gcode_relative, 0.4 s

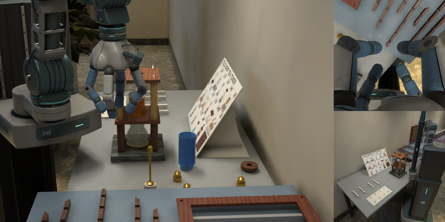R 568 5 1092, 0 0 -100, -69 -72 0, 44, tips 0 -31 157, 31 0 157, 0 32 158, -31 0 157. Base. Camera 1445 -501 1459, -75 56 -35, 60 80 0

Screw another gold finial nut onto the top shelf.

G91 G1 X-10.6 Y37.1 Z11.3 A0.0 B0.1 C7.6 S61.2
M100 (thumb) 0.0 -8.8 -0.1
M100 (index) 8.8 0.0 0.8
M100 (middle) 0.0 8.3 0.6
M100 (ring) -8.6 0.0 -0.1
